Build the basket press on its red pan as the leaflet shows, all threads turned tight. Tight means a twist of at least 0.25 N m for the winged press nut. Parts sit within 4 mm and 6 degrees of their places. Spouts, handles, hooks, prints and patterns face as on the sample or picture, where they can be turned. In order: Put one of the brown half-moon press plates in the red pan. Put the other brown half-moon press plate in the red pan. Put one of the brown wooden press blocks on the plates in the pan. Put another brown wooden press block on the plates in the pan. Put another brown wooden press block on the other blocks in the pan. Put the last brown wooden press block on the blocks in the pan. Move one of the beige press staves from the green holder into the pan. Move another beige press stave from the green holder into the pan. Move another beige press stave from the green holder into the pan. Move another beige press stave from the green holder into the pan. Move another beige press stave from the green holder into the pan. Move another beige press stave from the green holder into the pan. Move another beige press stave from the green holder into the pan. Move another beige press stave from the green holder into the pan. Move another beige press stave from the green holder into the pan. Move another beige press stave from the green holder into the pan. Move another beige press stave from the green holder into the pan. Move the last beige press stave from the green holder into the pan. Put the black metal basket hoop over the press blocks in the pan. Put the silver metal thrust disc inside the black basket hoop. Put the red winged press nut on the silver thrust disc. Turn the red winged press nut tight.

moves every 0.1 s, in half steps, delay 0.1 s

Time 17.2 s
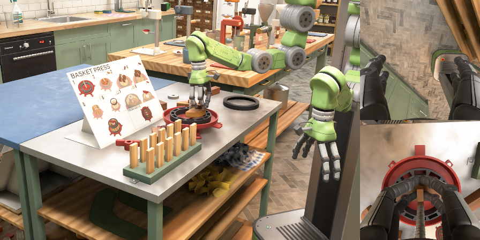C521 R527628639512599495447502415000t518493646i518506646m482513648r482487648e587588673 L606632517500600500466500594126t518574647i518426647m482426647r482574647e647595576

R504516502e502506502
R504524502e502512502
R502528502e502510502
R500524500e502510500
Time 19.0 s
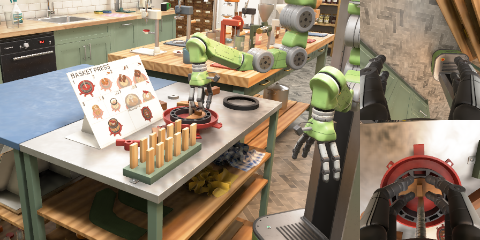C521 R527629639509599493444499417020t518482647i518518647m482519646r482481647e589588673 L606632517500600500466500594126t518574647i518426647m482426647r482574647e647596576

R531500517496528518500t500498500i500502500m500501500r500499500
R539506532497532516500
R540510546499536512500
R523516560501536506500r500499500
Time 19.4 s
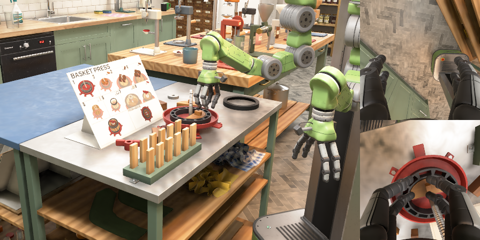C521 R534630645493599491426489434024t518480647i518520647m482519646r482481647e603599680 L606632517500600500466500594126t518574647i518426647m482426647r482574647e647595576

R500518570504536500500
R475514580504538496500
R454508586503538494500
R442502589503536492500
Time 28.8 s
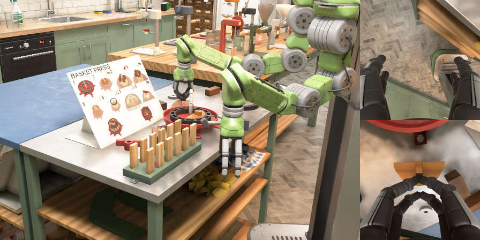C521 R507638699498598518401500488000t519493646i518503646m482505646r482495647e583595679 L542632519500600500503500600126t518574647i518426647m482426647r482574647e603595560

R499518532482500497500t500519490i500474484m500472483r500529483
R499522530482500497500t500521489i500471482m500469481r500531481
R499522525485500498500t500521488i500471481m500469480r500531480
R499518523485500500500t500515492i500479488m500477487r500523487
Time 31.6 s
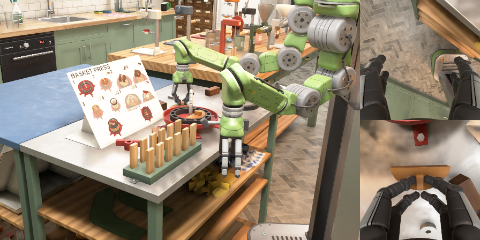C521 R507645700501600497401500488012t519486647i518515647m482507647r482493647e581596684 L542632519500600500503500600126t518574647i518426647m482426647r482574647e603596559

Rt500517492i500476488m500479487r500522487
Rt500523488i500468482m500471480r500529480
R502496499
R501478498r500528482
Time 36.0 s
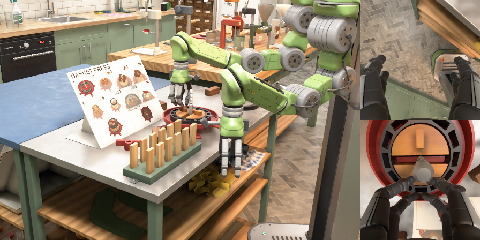C521 R506630653501600498448499415019t519483646i518518646m482512645r482488646e579587666 L542632519500600500503500600126t518574647i518426647m482426647r482574647e603596559

R494474562505496511500t500498501i500501501m500506501r500494501
R490484578508494512500t500493500i500506500m500510500r500490500
R486488586509494516500t500487500i500512500m500514500r500486500
R483494589510494518500t500484500i500517500m500517500r500483500
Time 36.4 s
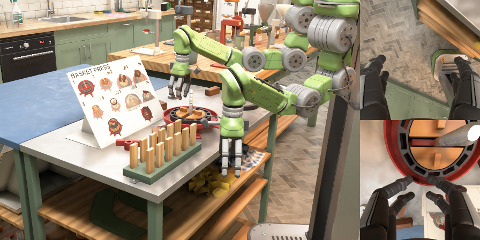C521 R503625670491600503451498413034t519475647i518524647m482524646r482476647e581587671 L542632519500600500503500600126t518574647i518426647m482426647r482574647e603596559

R481498589510492518500t500483500i500518500m500518500r500481500
R476502587509492516500t500482500i500519500m500519500r500481500
R469504583510494518500t500482500i500519499m500519500r500481500
R456506576510494518500t500483500i500518499m500519500r500482500
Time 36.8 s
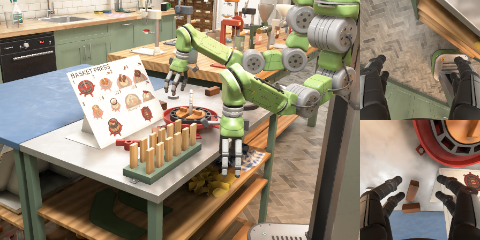C521 R496626688479597509456498410078t519452647i518546647m482546647r482454647e582591677 L542632519500600500503500600126t518574647i518426647m482426647r482574647e603596559

R447510568510494518500
R439514560510496518500i500507500
R435516555507496517500
R430518552507494517500
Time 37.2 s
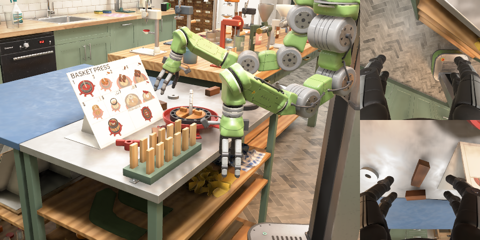C521 R483629702467594513460499408101t519442647i518559647m482559647r482442647e577592682 L542632519500600500503500600126t518574647i518426647m482426647r482574647e603596559

R429518549507494517500
R428518545507496517500
R427518543507496517500
R431518540507496517500
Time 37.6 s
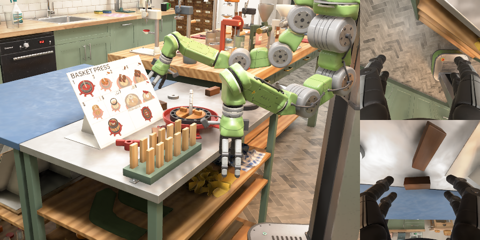C521 R469632711458589516463500407101t519442647i518559647m482559647r482442647e571591685 L542632520500600500503500600126t518574647i518426647m482426647r482574647e603596559

R436516536505496515500
R452512527504496513500
R468506518503498510500
R486502508
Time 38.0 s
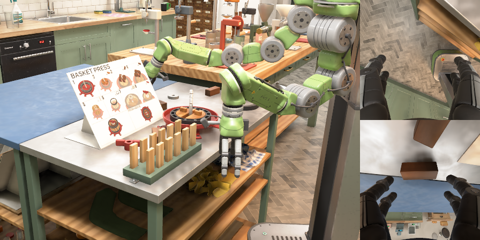C521 R456636719450585518466500406101t519442647i518559647m482559647r482442647e563587689 L542632520500600500503500600126t518574647i518426647m482426647r482574647e603596560

hold
hold
hold
hold
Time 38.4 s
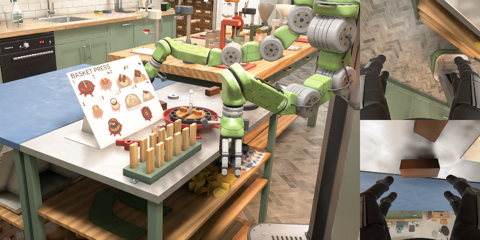C521 R455636719449584518466500406101t519442647i518559647m482559647r482442647e562586690 L542632519500600500503500600126t518574647i518426647m482426647r482574647e603596560

hold
R499510504
R498522509
R501532502
R502540493500498500500t500504500i500498500m500498500r500502500
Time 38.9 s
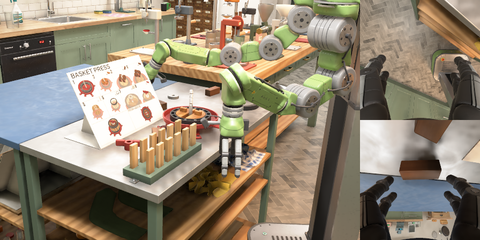C521 R454639721449584518466499406101t519442647i518559647m482559647r482442647e561586690 L542632519500600500503500600126t518574647i518426647m482426647r482574647e603596560

R504544493t500506500i500495500m500495500r500504500
R503540497r500504500
R504524499i500495500m500495500r500504500
Ri500495500m500495500r500504500
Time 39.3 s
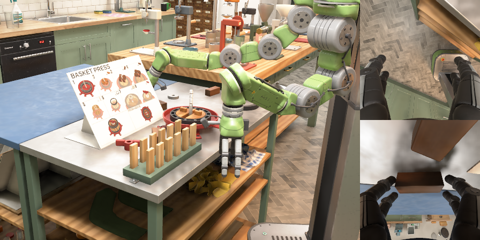C521 R454648719449584518467500406092t519447647i518555647m482555647r482445647e561587690 L542632519500600500503500600126t518574647i518426647m482426647r482574647e603596560

Ri500495500m500495500r500504500
Rt500502500i500495500m500495500r500505500
Rt500503500i500501500m500499500r500499500
Rt500501500i500496500m500496500r500504500
Rt500509500i500484500m500485500r500515500
Rt500516499i500473498m500474498r500526498
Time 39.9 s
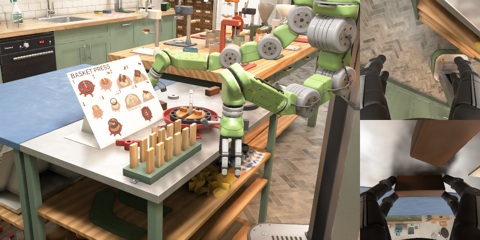C521 R454649719449584518467500406085t519448647i518550647m482550647r482448647e561588690 L542632520500600500503500600126t518574647i518426647m482426647r482574647e603596560

Rt500519499i500472497m500472497r500529497
R502496501
Rr500529498
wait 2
R508476498500498500500
R516452497500494500500
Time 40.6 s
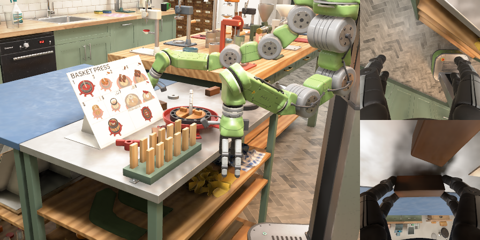C521 R454648719449584518467500406084t519449647i518549647m482549646r482449646e562588690 L542632520500600500503500600126t518574647i518426647m482426647r482574647e603596560

R537436491500484500500
R559434480500474500500
R573442465500466500500
R578454455499462498500
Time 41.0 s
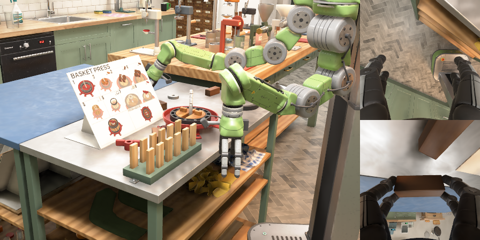C521 R461637717447584512477500403084t519449647i518549647m482549646r482449646e569592689 L542632520500600500503500600126t518574647i518426647m482426647r482574647e603596560

R581468449499460498500
R579476443499460498500
R578484441499460498500
R576488440499460498500
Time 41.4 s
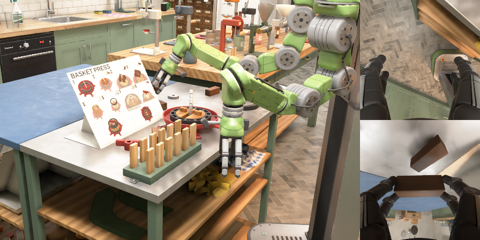C521 R478629706446584497505500400084t519449647i518549647m482549646r482449646e583599687 L542632520500600500503500600126t518574647i518426647m482426647r482574647e603596559

R575490438500460500500
R572492434500460500500
R567496432499460498500
R564498428498460499500
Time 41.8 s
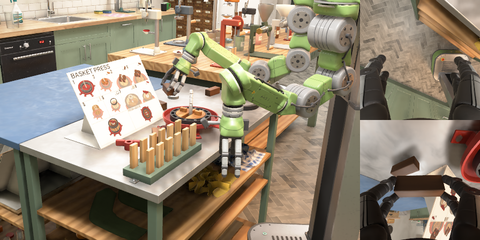C521 R496627691449584481537501407084t519449647i518549647m482549646r482449646e597604682 L542632520500600500503500600126t518574647i518426647m482426647r482574647e603596559

R561500425498460499500
R559502426499460498500
R557502424500458500500
R556506422498458501500
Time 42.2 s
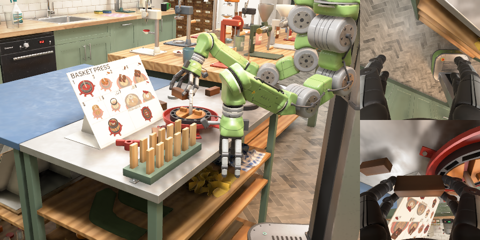C521 R508627674457584467562501421084t519449647i518549647m482549646r482449646e604606679 L542632519500600500503500600126t518574647i518426647m482426647r482574647e603596559

R553510419498460499500
R547512421498464499500
R537510435498470501500e511512488
R523510453498478501500e504514493
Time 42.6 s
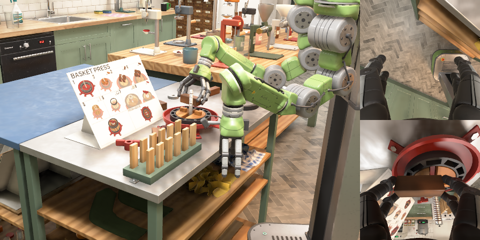C521 R519629657468584456581500441084t519449647i518549647m482549646r482449646e609608675 L542632519500600500503500600126t518574647i518426647m482426647r482574647e603596559

R514506477e501506496
R505500494e499500498
Re500500500
hold
